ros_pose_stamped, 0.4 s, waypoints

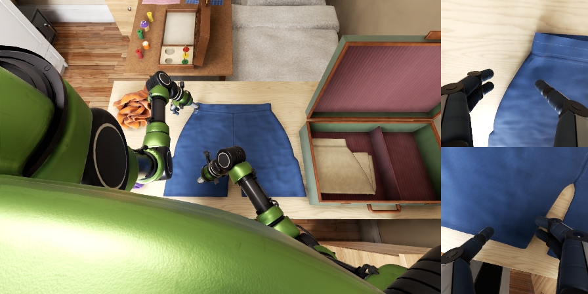R 262 127 75, 7 4 -100, 72 -69 3, 66, tips 0 -42 145, 12 41 146, -12 41 146. L 511 373 71, 6 3 -100, 34 -94 -1, 66, tips 0 42 146, 12 -41 147, -12 -41 147. Base. Head 22 69. Camera 84 22 957, 33 13 -93, 37 -93 0
right_pose: {position: {x: 0.2622, y: 0.1273, z: 0.0754}, orientation: {x: -0.920, y: -0.391, z: -0.041, w: 0.003}}
right_gripper: {position: 0.0659}
right_thumb: {thumb_x: 0.0000, thumb_y: -0.0421, thumb_z: 0.1452}
right_index: {index_x: 0.0115, index_y: 0.0409, index_z: 0.1464}
right_middle: {middle_x: -0.0115, middle_y: 0.0409, middle_z: 0.1464}
left_pose: {position: {x: 0.5109, y: 0.3727, z: 0.0707}, orientation: {x: -0.984, y: -0.172, z: -0.034, w: 0.011}}
left_gripper: {position: 0.0662}
left_thumb: {thumb_x: 0.0000, thumb_y: 0.0423, thumb_z: 0.1456}
left_index: {index_x: 0.0115, index_y: -0.0410, index_z: 0.1470}
left_middle: {middle_x: -0.0115, middle_y: -0.0410, middle_z: 0.1470}
base: {forward: 0.0000, left: 0.0000, turn_left: 0.000}
head: {pan: 0.382, tilt: 1.201}

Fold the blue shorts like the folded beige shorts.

right_pose: {position: {x: 0.1795, y: 0.2487, z: 0.0503}, orientation: {x: -0.976, y: -0.218, z: -0.007, w: 0.002}}
right_gripper: {position: 0.0663}
right_thumb: {thumb_x: 0.0000, thumb_y: -0.0424, thumb_z: 0.1452}
right_index: {index_x: 0.0115, index_y: 0.0409, index_z: 0.1465}
right_middle: {middle_x: -0.0115, middle_y: 0.0409, middle_z: 0.1465}
left_pose: {position: {x: 0.5711, y: 0.3486, z: 0.0477}, orientation: {x: -0.989, y: -0.148, z: -0.004, w: 0.000}}
left_thumb: {thumb_x: 0.0000, thumb_y: 0.0421, thumb_z: 0.1455}
left_index: {index_x: 0.0115, index_y: -0.0407, index_z: 0.1469}
left_middle: {middle_x: -0.0115, middle_y: -0.0407, middle_z: 0.1469}
base: {forward: 0.0000, left: 0.0002, turn_left: 0.000}
head: {pan: 0.381, tilt: 1.201}
